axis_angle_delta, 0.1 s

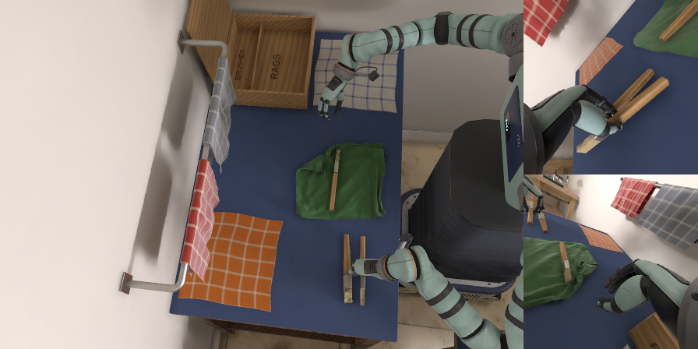R 514 -161 90, -7 34 -94, 75 64 17, 18, tips 13 24 105, 18 55 105, 4 55 105. L 401 284 34, 0 0 -100, -100 -6 0, 8, tips 12 -28 104, 17 -48 106, 3 -49 105. Base. Camera 519 560 1364, 13 -37 -92, -99 -12 -9

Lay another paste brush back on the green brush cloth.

right position: 0.0 0.0 0.0; rotation: 0.97 0.24 -0.04 0.1; gripper: 1.8; thumb: 0.0 0.0 0.0; index: -0.1 0.0 0.0; middle: 0.0 0.0 0.0
left position: 0.2 -1.0 1.3; gripper: 0.0; thumb: 0.2 -1.4 -0.5; index: 0.0 1.0 -0.4; middle: 0.0 0.3 -0.1
base: 0.0 0.0 0.0
